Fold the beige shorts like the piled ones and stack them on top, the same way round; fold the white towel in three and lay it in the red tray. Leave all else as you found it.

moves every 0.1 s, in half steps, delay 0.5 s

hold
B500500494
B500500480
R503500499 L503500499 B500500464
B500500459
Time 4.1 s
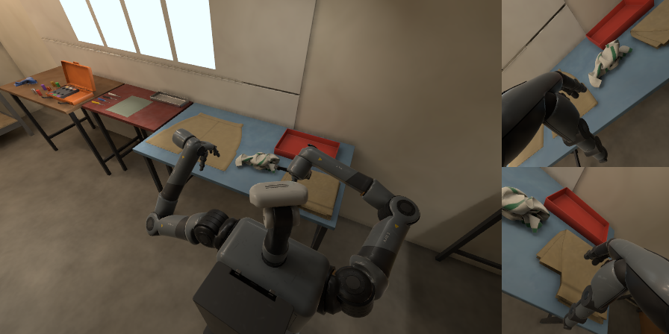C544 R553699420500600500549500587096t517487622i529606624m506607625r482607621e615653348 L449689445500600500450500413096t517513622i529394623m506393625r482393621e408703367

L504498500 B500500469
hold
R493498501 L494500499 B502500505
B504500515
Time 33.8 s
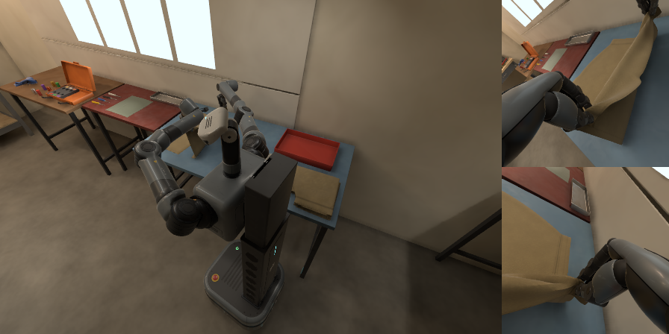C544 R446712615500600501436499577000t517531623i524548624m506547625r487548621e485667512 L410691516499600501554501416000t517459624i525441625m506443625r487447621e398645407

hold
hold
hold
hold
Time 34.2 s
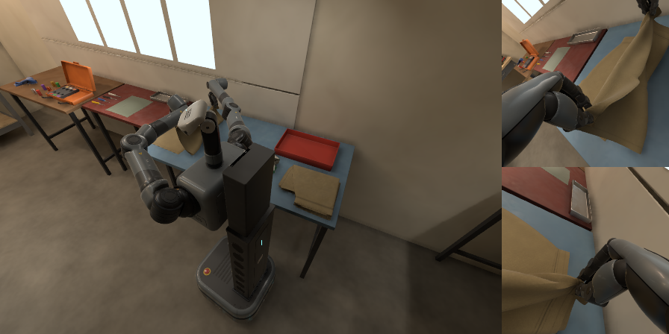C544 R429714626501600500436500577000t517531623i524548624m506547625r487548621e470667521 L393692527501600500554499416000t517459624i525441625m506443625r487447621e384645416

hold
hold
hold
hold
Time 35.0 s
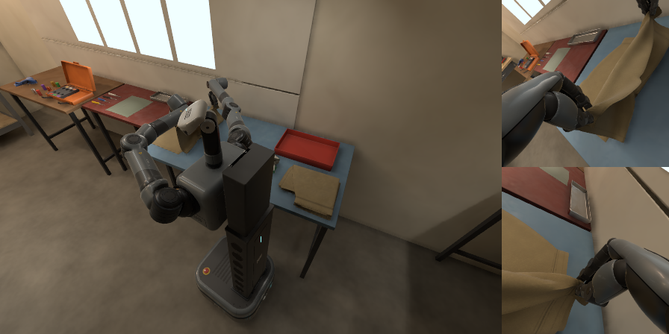C544 R430713625500600501436500577000t517531623i524548624m506547625r487548621e470667522 L394692526500600500554500416000t517459624i525441625m506443625r487447621e384645416

hold
hold
hold
hold
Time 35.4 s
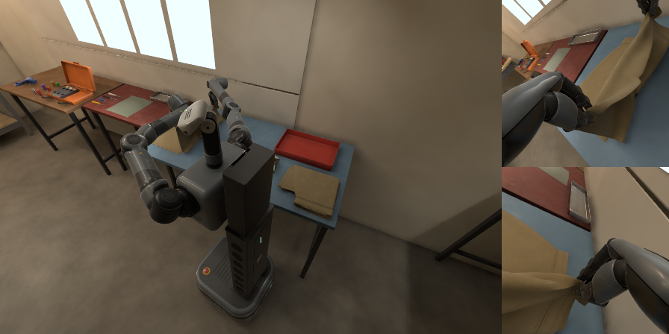C544 R430713625500600501436500577000t517531623i524548624m506547625r487548621e470667522 L394692526500600500554500416000t517459624i525441625m506443625r487447621e384645416

hold
hold
R499502497500504500500 L491498501
R498502495500510500500 L481498503
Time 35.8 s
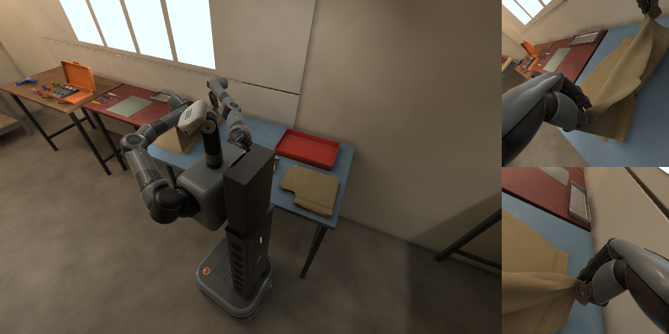C544 R430713625500600501436500577000t517531623i524548624m506547625r487548621e470667522 L394692526500600500554500416000t517459624i525441625m506443625r487447621e384645416

R499500491500514500500 L470498504
R496500489499518502500 L463498504
R495502487499518502500 L459496504
R495502487500518500500 L459496504
R498500490500516500500 L466498503
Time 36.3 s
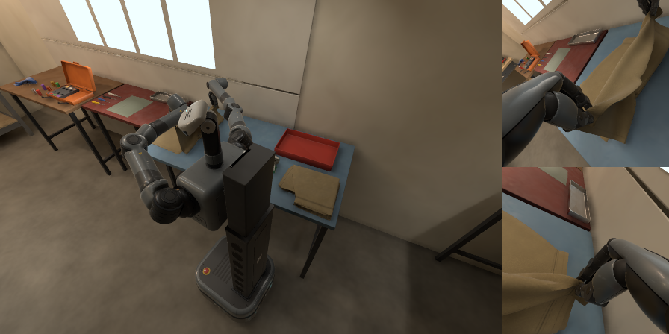C544 R430713625501600501438500579000t517531623i524548624m506547625r487548621e473669522 L393691526500600500554500416000t517459624i525441625m506443625r487447621e384645416

R498502495499512502500 L477498503
R499500497 L488498502
hold
hold
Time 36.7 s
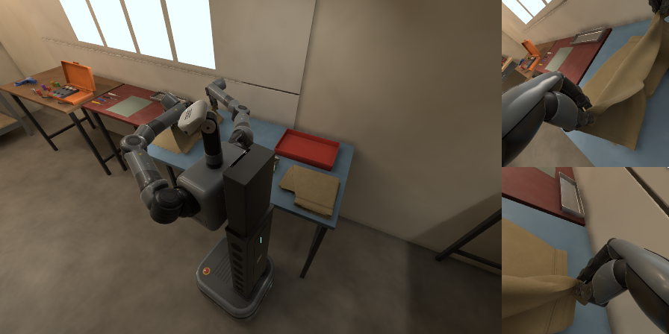C544 R429713623500600501449500586000t517531623i524548624m506547625r487548621e483672523 L385691527500600500554500416000t517459624i525441625m506443625r487447621e383647416

hold
hold
hold
L499498497
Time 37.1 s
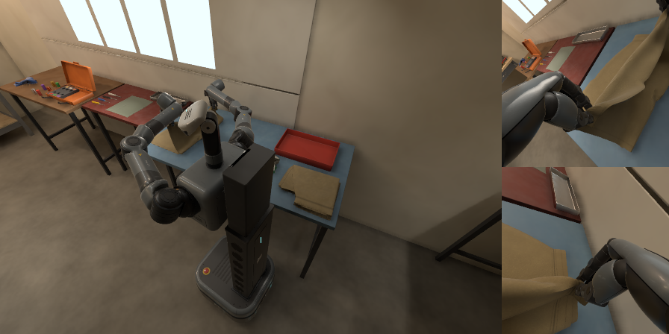C544 R428713622500600500455499589000t517531623i524548624m506547625r487548621e486673523 L381691528500600500554500416000t517459624i525441625m506443625r487447621e383648416

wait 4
R501498498 L503498499 B501500500
R503498497 L503498497 B502500500
R506500496 L504498495 B503500500
R507500494498500499500 L507500494 B504500500
